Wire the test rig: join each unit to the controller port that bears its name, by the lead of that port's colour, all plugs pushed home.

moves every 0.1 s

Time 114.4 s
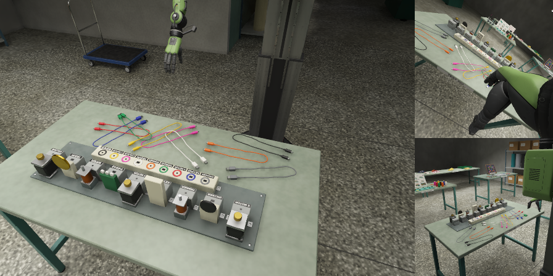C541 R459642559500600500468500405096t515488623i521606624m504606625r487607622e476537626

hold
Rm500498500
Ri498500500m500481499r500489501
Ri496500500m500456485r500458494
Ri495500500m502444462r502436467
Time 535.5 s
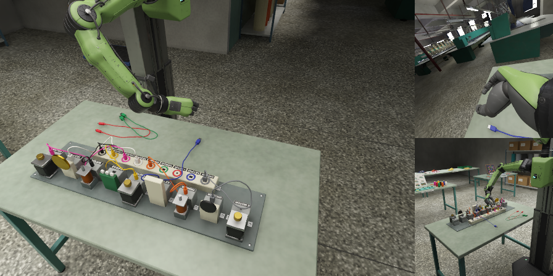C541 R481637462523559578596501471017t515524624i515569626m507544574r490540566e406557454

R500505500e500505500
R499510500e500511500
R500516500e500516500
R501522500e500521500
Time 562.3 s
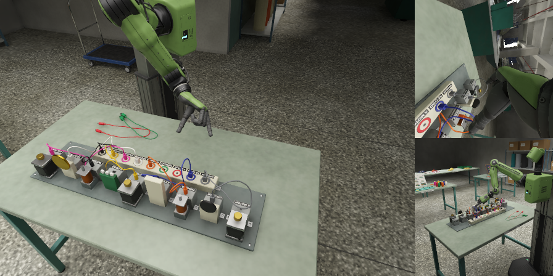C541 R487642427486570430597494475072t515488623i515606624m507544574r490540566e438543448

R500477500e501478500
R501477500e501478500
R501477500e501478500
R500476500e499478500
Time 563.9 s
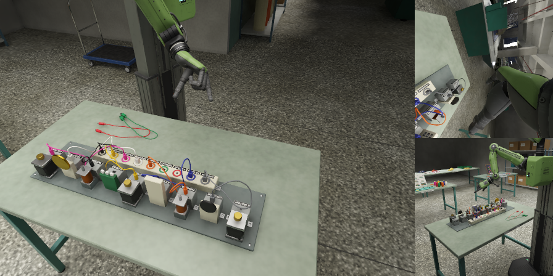C541 R487606427485570430596495474072t515488623i515606624m507544574r490540566e441507448

hold
R491501500501500501500t500503501i500497501
R484503500502499503500t500511501i500489501
R479506501503498504500i500489501
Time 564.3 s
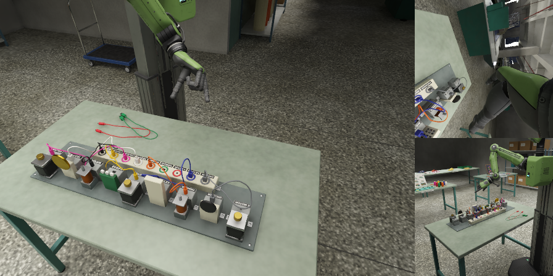C541 R484607427484571431597497474066t515491624i515602625m507544574r490540566e433509447

R476509504503497504500t500512500i500487499
R478510506502496503500t500509496i500487489
R481511505501496502500t500511490i501485483
R483512505500497502500t500513483i501489484
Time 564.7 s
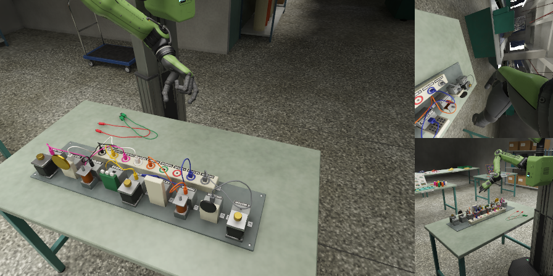C541 R474611428484572433598502479041t516507621i516581616m507544574r490540566e405525448

R484514505498498502500i501491492
R485514504497498503500t501511491i501490498
R486515504497499504500t501511497i500495500
R488516505497499505500t501510499i500495500
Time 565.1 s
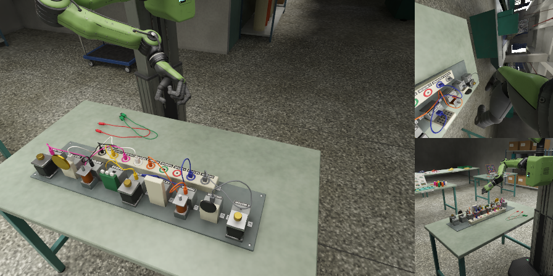C541 R468617430483569430598505482022t517520607i517570608m507544574r490540566e386549458

R489518505497500506500t500499499i500499499
R490519505497500507500t500499499i501495499m500500498r500500498
R490519504497500508500t500499500i500498500m499500500r499500500
R491520504497500510500r499500500
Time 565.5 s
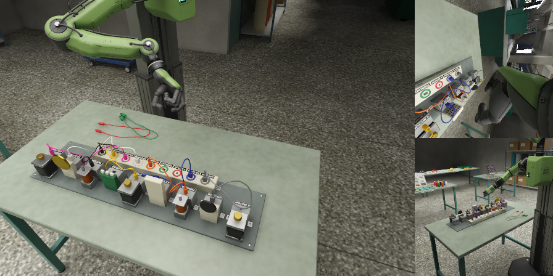C541 R463625432477564427597514482018t517523606i517567607m506544573r490540565e378574473

R493521505498500512500t501504500m500500501r500500501
R494521506500499513500t500503499i500497499r501500500
R494522507501498514500t500503500i500499500
R494523507502497516500t500502499i500497499
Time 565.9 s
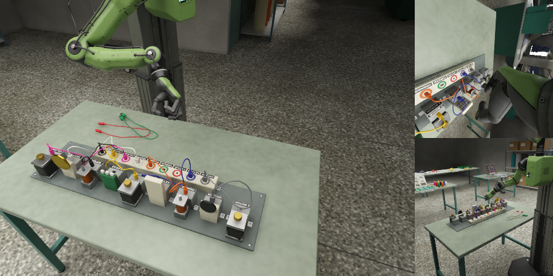C541 R459634434466558426593532483013t517526606i517566607m506543574r490540566e382596488

R495524506504497518500t500501501i500501501
R496524507505495519500
R498524509507493519500
R498525509509492520500i500501500
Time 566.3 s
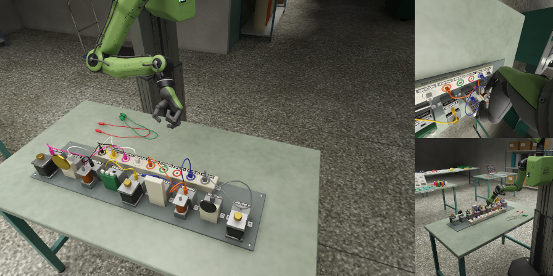C541 R457645438456553427581558493013t517527607i518566608m506544574r491540566e393610499

R497525509510490521500
R498525509512488521500
R499525510513487521500
R500524510515486520500
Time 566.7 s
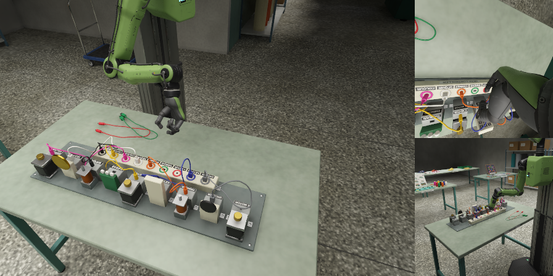C541 R456654441452551428562577513013t517527607i517567608m506544574r491540566e405619505

R501523510516484519500
R501522510516484517500
R500521509517484516500
R500520509518483515500
